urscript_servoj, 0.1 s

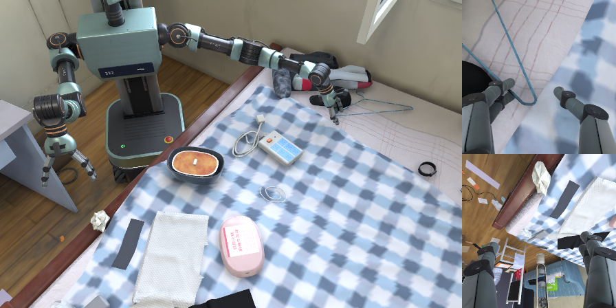R joints 78 -8 60 -5 -109 -86, 736 -169 296, 50 0 -87, 0 100 0, 126, tips 0 -75 146, 12 74 147, -12 74 147. L joints 28 70 40 50 -66 109, 412 883 42, 26 41 -87, 89 -45 6, 61, tips 0 33 146, 12 -46 147, -12 -46 146. Torso joints 271. Camera 1536 213 1309, -62 10 -78, 18 98 -1
servoj([1.3644, -0.1348, 1.0521, -0.0943, -1.8973, -1.4981]) # right
rq_move(0) # right
set_thumb([0.000, -0.075, 0.146]) # right
set_index([0.012, 0.074, 0.147]) # right
set_middle([-0.012, 0.074, 0.147]) # right
servoj([0.4946, 1.2282, 0.7004, 0.8801, -1.1460, 1.9056]) # left
rq_move(131) # left
set_thumb([0.000, 0.033, 0.146]) # left
set_index([0.012, -0.046, 0.147]) # left
set_middle([-0.012, -0.046, 0.146]) # left
set_torso([0.271])

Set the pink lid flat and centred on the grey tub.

rq_move(142) # left
set_thumb([0.000, 0.027, 0.146]) # left
